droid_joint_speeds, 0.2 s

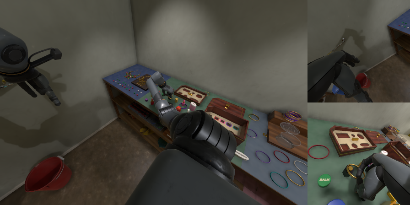R joints 29 33 34 51 -23 -101 112, 415 -707 54, 12 -6 -99, -86 -50 -8, 0, tips 18 39 107, 24 53 109, 6 44 68, -13 42 60. L joints 115 37 -85 75 -94 76 -116, 592 -80 383, 0 0 -100, -100 0 0, 96, tips 17 13 122, 29 -106 123, 6 -107 125, -18 -107 121. Torso joints 657. Base. Head -54 43. Camera 99 -67 631, 43 -59 -68, -81 -59 0

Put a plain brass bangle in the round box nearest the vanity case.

[0.00, 0.00, 0.00, 0.00, 0.00, 0.00, 0.00, 1.00, 0.000, 0.000, 0.000, 0.000, 0.000, 0.000, 0.000, 0.000, 0.000, 0.000, 0.000, 0.000, 0.00, 0.00, 0.00, 0.00, 0.00, 0.00, 0.00, 0.00, 0.000, 0.000, 0.000, 0.000, 0.000, 0.000, 0.000, 0.000, 0.000, 0.000, 0.000, 0.000, 0.000, 0.000, 0.000, 0.00, 0.00, 0.00]
